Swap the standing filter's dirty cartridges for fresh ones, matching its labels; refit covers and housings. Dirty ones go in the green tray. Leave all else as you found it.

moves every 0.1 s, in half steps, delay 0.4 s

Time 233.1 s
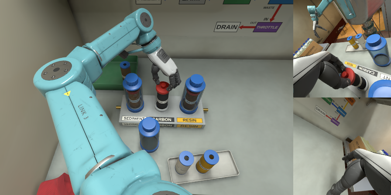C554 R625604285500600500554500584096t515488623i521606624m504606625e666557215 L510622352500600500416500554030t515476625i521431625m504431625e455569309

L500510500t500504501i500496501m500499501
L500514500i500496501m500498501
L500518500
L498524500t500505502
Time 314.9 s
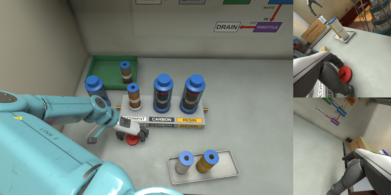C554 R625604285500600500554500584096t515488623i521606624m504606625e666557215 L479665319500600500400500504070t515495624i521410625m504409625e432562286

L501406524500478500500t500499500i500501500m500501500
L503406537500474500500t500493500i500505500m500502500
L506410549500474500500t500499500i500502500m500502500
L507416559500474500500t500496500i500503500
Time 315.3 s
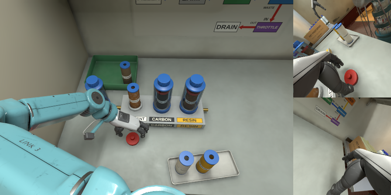C554 R625604285500600500554500584096t515488623i521606624m504606625e666557215 L479654320500600500400500500067t515493624i521411625m504410625e428560278

L506420565500472500500t500503500i500499500m500502500
L507428573500472498500i500499500
L508436578500474498500i500499500
L509448576500478500500
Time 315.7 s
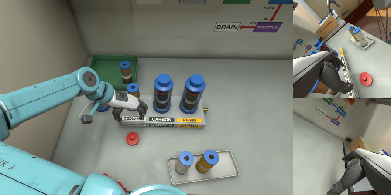C554 R625604285500600500554500584096t515488623i521606624m504606625e666557215 L479634328500600500402500482060t515489624i521415625m504413625e425556271

L508462567500480500500
L506478549500484500500
L502492531500490500500
L500500516
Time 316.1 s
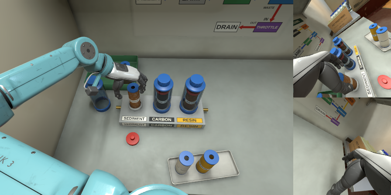C554 R625604285500600500554500584096t515488623i521606624m504606625e666557215 L481619344500600500407500463062t515491624i521415625m504414625e427555275

hold
hold
hold
hold
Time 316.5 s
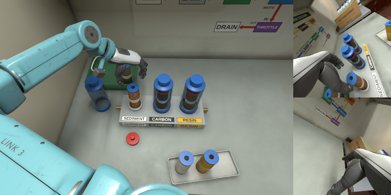C554 R625604285500600500554500584096t515488623i521606624m504606625e666557215 L482615353500600499411500455062t515491624i521415625m504414625e430555281

L500510500
L500520498
L500534498
L500546500t500497500i500503500m500503500
L498552500t500495500i500505500m500505500
L498550500
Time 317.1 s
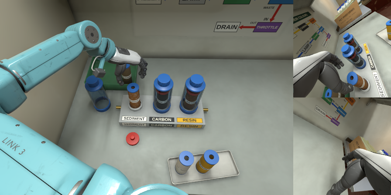C554 R625604285500600500554500584096t515488623i521606624m504606625e666557215 L482616354500600500411500454062t515491624i521415625m504414625e430555282

L500538500t500492500i500505500
L500526500t500499500i500502500m500502500
L500516498t500495500i500506500m500507500
L500508500t500491500i500511500m500512500
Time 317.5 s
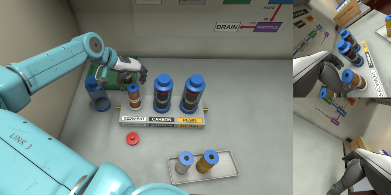C554 R625604285500600500554500584096t515488623i521606624m504606625e666557215 L482625354500600500411500454057t515489624i521417625m504417625e431556283

Lt500490500m500511500
Lt500491499i500506499m500501500
Lt502478494i499512496m500502498
Lt503466489i499519494m500507497
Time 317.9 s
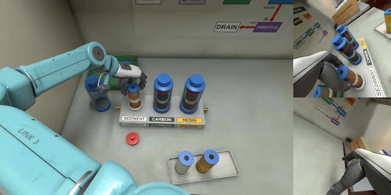C554 R625604285500600500554500584096t515488623i521606624m504606625e666557215 L482631354500600499411500454049t515485624i521421625m504420625e432557285

L500498500t503469490i499520494
L500488500t503468489i499525493m500513496
L500476500
L500460500500498500500
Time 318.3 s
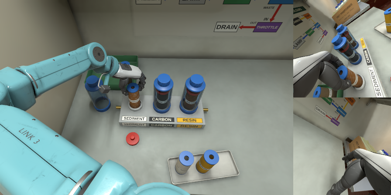C554 R625604285500600500554500584096t515488623i521606624m504606625e666557215 L482631354500600500411500454039t515481625i521427626m504427625e432557285

L496448501500494500500
L475446507500486500500
L454452514500476500500
L438468531500468500500
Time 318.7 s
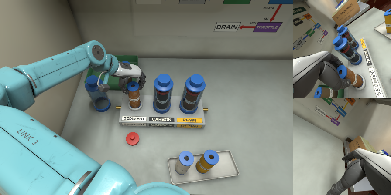C554 R625604285500600500554500584096t515488623i521606624m504606625e666557215 L481629354500600500411500454036t515478624i521427625m503427625e431557284

L430484546500466500500
L432498560500466500500
L441506569500464500500
L448514576502464500500
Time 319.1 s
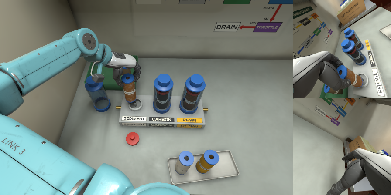C554 R625604285500600500554500584096t515488623i521606624m504606625e666557215 L476618355500600500416500446036t515478624i520427625m503427625e429555280

L456518581502464502500
L462522582500464502500
L470526583500466500500
L476528576502468502500
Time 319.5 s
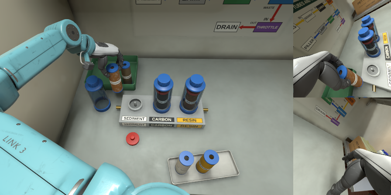C554 R625604285500600500554500584096t515488623i521606624m504606625e666557215 L464616365501600499430500428036t515478624i520427625m503427625e431555283

L482526564502472502500
L488520545502480502500
L495516528502488502500
hold
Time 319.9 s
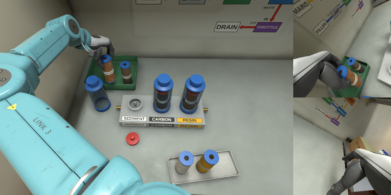C554 R625604285500600500554500584096t515488623i521606624m504606625e666557215 L454621384501600499454499411036t515478624i520427625m503427625e438559295

L500502504
hold
hold
hold
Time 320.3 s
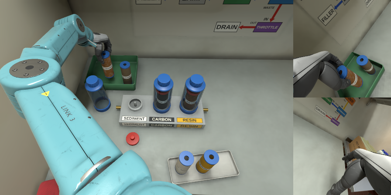C554 R625604285500600500554500584096t515488623i521606624m504606625e666557215 L451626394500600499469499405036t515478624i520427625m503427625e446563303

hold
L500510500
L500522500t502467489i500523493m501511497
L500538500
L500548500
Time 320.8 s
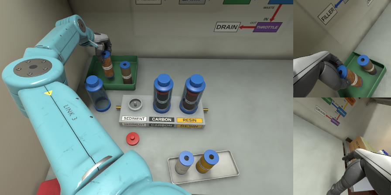C554 R625604285500600500554500584096t515488623i521606624m504606625e666557215 L451626395500600500469500405036t515478624i520427625m503427625e447563303

L500548500
L500542500
L500528500
L500516500
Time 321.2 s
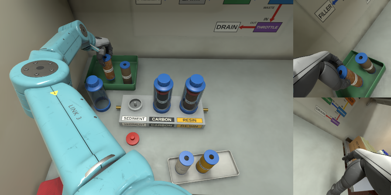C554 R625604285500600500554500584096t515488623i521606624m504606625e666557215 L451631395500600500469500405036t514478624i521427625m504427625e448565304

L500506500
L500504500t503475493i499518496m501509498
L500502500500498500500t501491498i500506499m500503499
Lt500501500i500499500m500499500
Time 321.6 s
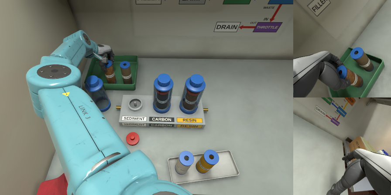C554 R625604285500600500554500584096t515488623i521606624m504606625e666557215 L451640395500600500469500405036t514478624i522427625m504427625e451569306

L500500500500498500500t500501500i500499500
Lt500501500i500498500m500498500
Lt500501500i500498500m500498500
Lt500506500i500494500m500494500
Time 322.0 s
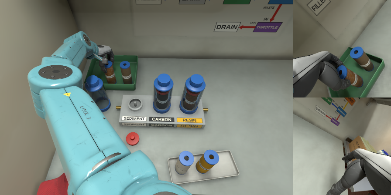C554 R625604285500600500554500584096t515488623i521606624m504606625e666557215 L451640395500600500470500405038t514479624i522427625m504426625e451570306

Lt501508500i499492500m500493500
Lt501506500i499495500m500495500
Li499499500m500499500
L500494500t501502500i500499500m500499500
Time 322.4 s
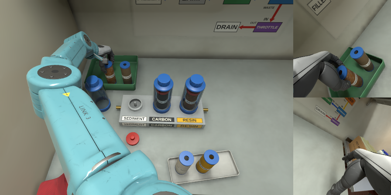C554 R625604285500600500554500584096t515488623i521606624m504606625e666557215 L451640395500600500470500404043t514482624i522424625m504424625e451569306

L500482500
L500468500e490474499
L498454500e486468496
L503448494500506498500e480476485
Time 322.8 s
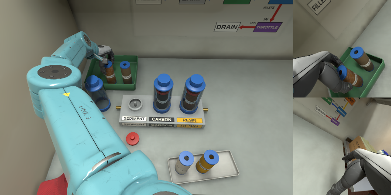C554 R625604285500600500554500584096t515488623i521606624m504606625e666557215 L451640395500600500470500404055t514488624i521418625m504418625e451569306

L506454485500516500500
L514464471500526500500
L522470454500532500500
L528476441498536500500
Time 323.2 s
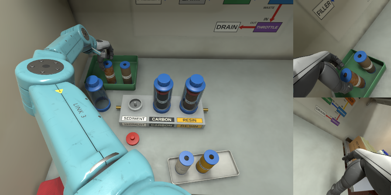C554 R625604285500600500554500584096t515488623i521606624m504606625e666557215 L451633395500600500470500405057t515489624i521417625m504417625e449565305

L530482435498538500500
L532488434498538498500
L532492434500538498500
L534494434500538498500
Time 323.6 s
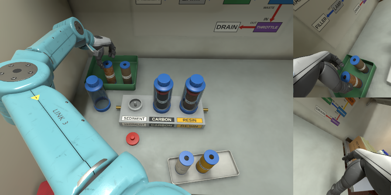C554 R625604285500600500554500584096t515488623i521606624m504606625e666557215 L454625387499600500452500412057t515489624i521417625m504417625e442561299

L534496434498538500500
L534498436498538500500
L536500436498540500500
L536500436498538500500t500502500i500497500m500497500
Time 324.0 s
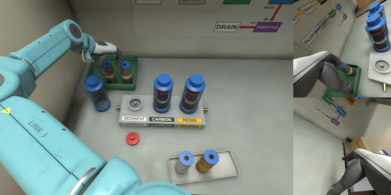C554 R625604285500600500554500584096t515488623i521606624m504606625e666557215 L460623375500600500432500427057t515490624i521417625m504417625e435558290

L536500436498538500500
L536502436498538500500i500498500
L538502438500538498500
L538502438500538498500
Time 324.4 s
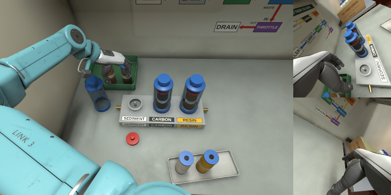C554 R625604285500600500554500584096t515488623i521606624m504606625e666557215 L468622361500600500414500449057t515490624i521417625m504417625e431555284

L538502438498538500500
L540504438498538500500e495506491
L540504438500538500500
L540504438500538500500
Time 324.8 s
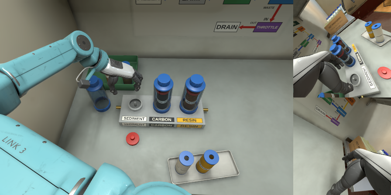C554 R625604285500600500554500584096t515488623i521606624m504606625e666557215 L477622346500600501402500479061t515491624i521415625m504414625e429554281

L542504439498538500500
L544504441498538500500
L543506443498538500500
L543506443500538500500
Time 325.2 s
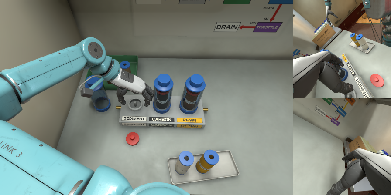C554 R625604285500600500554500584096t515488623i521606624m504606625e666557215 L484623334500600501400500503062t515491624i521415625m504414625e428555279

L545506443500538500500
L545506443500538500500
L547506443498538500500
L549506446498538500500
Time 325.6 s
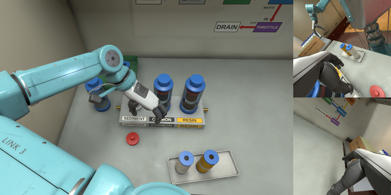C554 R625604285500600500554500584096t515488623i521606624m504606625e666557215 L495624320500600500406500535062t515491624i521415625m504414625e429555280

L551506446498538500500
L551508448500538500500
L553508450500536498500
L552508454500536498500
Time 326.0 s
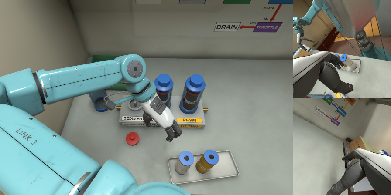C554 R625604285500600500554500584096t515488623i521606624m504606625e666557215 L505625307499600500420499560062t515491624i521415625m504414625e432556285

L549508460500532500500
L540508471500526500500
L529508481498518500500
L515506492498510500500
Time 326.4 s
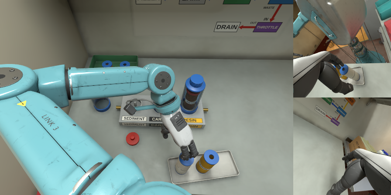C554 R625604285500600500554500584096t515488623i521606624m504606625e666557215 L516627297500600500439500579062t515491624i521415625m504414625e439560295

hold
hold
L500500500
hold
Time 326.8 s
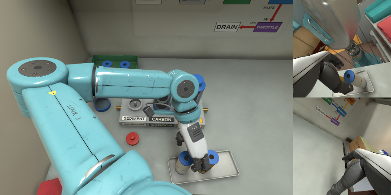C554 R625604285500600500554500584096t515488623i521606624m504606625e666557215 L523629291500600500453500588062t515491624i521415625m504414625e447564303

hold
L500510500
L500522500t500497500i500503500m500503500
L500536500t500496500i500505500m500505500e505506505
L500546500t500499500i500501500m501500500e509506507
L500540500t500490500i500505500m500503500
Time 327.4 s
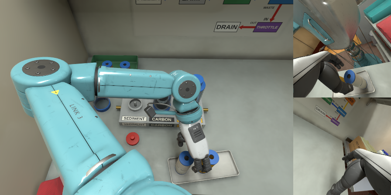C554 R625604285500600500554500584096t515488623i521606624m504606625e666557215 L524629291500600500455500589062t515491624i521415625m504414625e448564304

L500528500t500498500i500502500
L500516498t500494500i500508500m500508500
L500508500t500492500i500511500m500512500
Lt500493500i500508500m500509500
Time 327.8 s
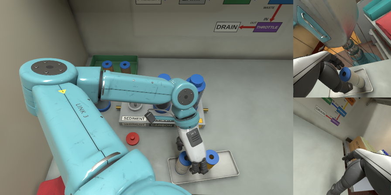C554 R625604285500600500554500584096t515488623i521606624m504606625e666557215 L524636291500600500454500589056t515489624i521418625m504418625e450566305

Lt501490498i500506499m500502499
Lt502477494i499512496m500503498
Lt502471491i499516495m500505497
L500498500t502474493i499517496m500507498
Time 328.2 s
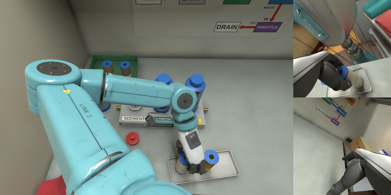C554 R625604285500600500554500584096t515488623i521606624m504606625e666557215 L524640291500600500455500589040t515481625i521426626m504427625e451567306

L500488500t502474492i499521495m501510497
L500476500
L497456506500494500500t502476494i499519496m501509498
L490438515500486500500t502478494i499517496m500508498
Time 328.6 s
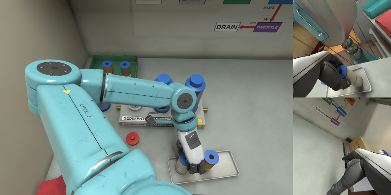C554 R625604285500600500554500584096t515488623i521606624m504606625e666557215 L524640291500600500454500589037t515478624i521426625m504426625e451567306

L475432535500478500500
L461438556500474500500t503476493i499518495
L453450573500474500500t503472492i499520495m501509498
L448464580500472500500t503469490i499522494m501510497
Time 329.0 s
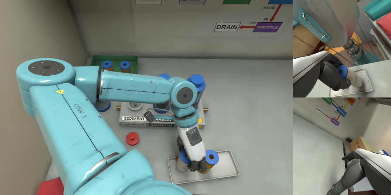C554 R625604285500600500554500584096t515488623i521606624m504606625e666557215 L523633292500600500452500588037t515479624i521427625m504427625e449565305

L445476584500472500500t503468489i499523493
L443482586500472502500
L443490586500472502500
L443494586502472500500t503471491i499521494
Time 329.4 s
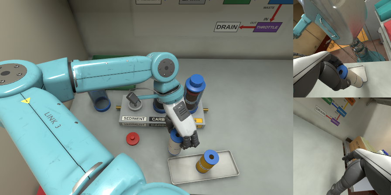C554 R625604285500600500554500584096t515488623i521606624m504606625e666557215 L515621304500600500436500577036t515478624i521427625m504427625e440560297

L443500586502472500500t502474493i499519495m501508498
L443504586500472502500t503471491i499521494m501509497
L443508586500472502500t503468489i499523493m501511497
L445512584502474500500
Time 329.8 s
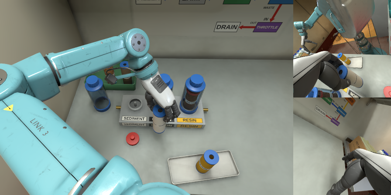C554 R625604285500600500554500584096t515488623i521606624m504606625e666557215 L504618320500600499423500564036t515478624i521427625m504427625e437558293

L450514574502476500500
L458516563502478502500
L470516545502484502500
L483512526
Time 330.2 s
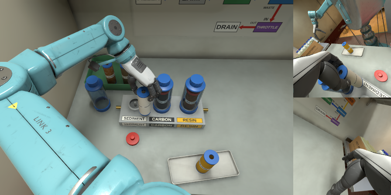C554 R625604285500600500554500584096t515488623i521606624m504606625e666557215 L490619341500600499410501544036t515478624i521427625m504427625e438558294

L493506511500496500500t503471491i499521494m501509497
Lt502478494i499516496m501507498
hold
Lt502477494
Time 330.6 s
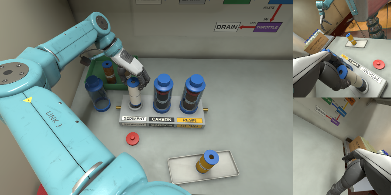C554 R625604285500600500554500584096t515488623i521606624m504606625e666557215 L482622353500600500405500532036t515478624i521427625m504427625e441560298

hold
hold
L500506500
L498514500
L500526500
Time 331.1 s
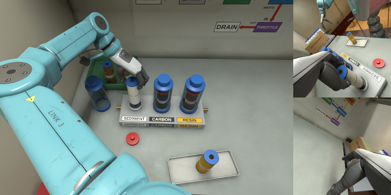C554 R625604285500600500554500584096t515488623i521606624m504606625e666557215 L482622353500600500405500531037t515479624i521427625m504427625e442560299

L500532500
L500530500
L500524500
L500518500
L500514500
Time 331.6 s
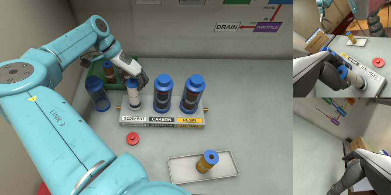C554 R625604285500600500554500584096t515488623i521606624m504606625e666557215 L481625353500600499405500530037t515479624i521427625m504427625e442561299

hold
hold
Lt503473493i499518496m500508498
Lt503470491i499520495m500509498
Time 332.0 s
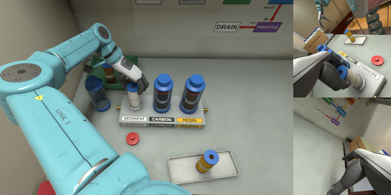C554 R625604285500600500554500584096t515488623i521606624m504606625e666557215 L482631353500600500405500531037t515479624i521427625m504427625e443562300

Lt504467489i499523493m500510497
hold
Lm501510497
hold
Lt502475493i499517496m501508498
Lt501491498i500506499m500503499
Lt500501500i500499500m500499500
Lt500501500i500499500
Lt500501500i500498500m500498500
Lt500501500i500498500m500497500
Lt500506500i500494500m500494500
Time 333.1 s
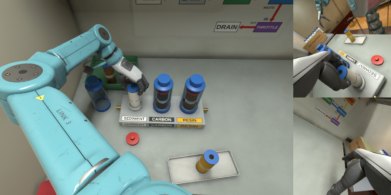C554 R625604285500600500554500584096t515488623i521606624m504606625e666557215 L482631354500600500405500531037t515479624i521427625m503427625e443563300

Lt500508500i500493500m500493500
L500500500t500506500i500496500m501496500
Lt500502500
L500498500t501501500i500499500m501498500
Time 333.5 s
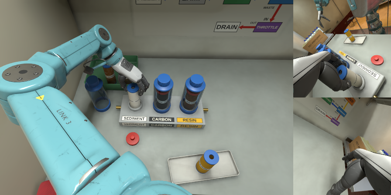C554 R625604285500600500554500584096t515488623i521606624m504606625e666557215 L481632353500600500405500531043t515482624i521424625m503424625e443563300

L500488500
L500474500
L500458500t500501500
L500446496
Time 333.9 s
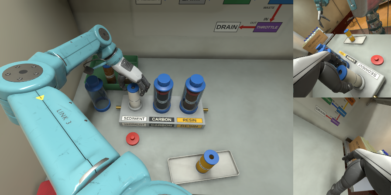C554 R625604285500600500554500584096t515488623i521606624m504606625e666557215 L482632353500600500405500531054t515488624i521419625m504419625e443563300

L497454475
L496474453
L495506431500500500500
L495536415t500503500i500497500m500498500
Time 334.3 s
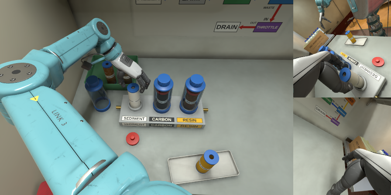C554 R625604285500600500554500584096t515488623i521606624m504606625e666557215 L482625353500600500405500531056t515489624i521418625m504417625e442561299

L495560415t500506500i500493500m500494500
L494574423t500506500
L494586433
L495590443
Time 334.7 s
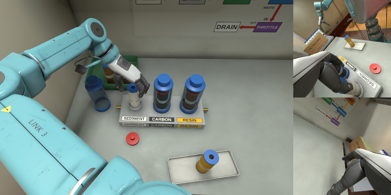C554 R625604285500600500554500584096t515488623i521606624m504606625e666557215 L481622342500600500405500531057t515489624i521418625m504417625e436557291

L498588455
L498580468
L499558480
L497536490
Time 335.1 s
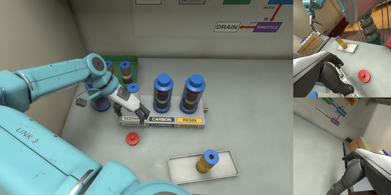C554 R625604285500600500554500584096t515488623i521606624m504606625e666557215 L480636328500600500405500530069t515495624i521411625m504412625e431554284

L499516496
hold
hold
L500500500
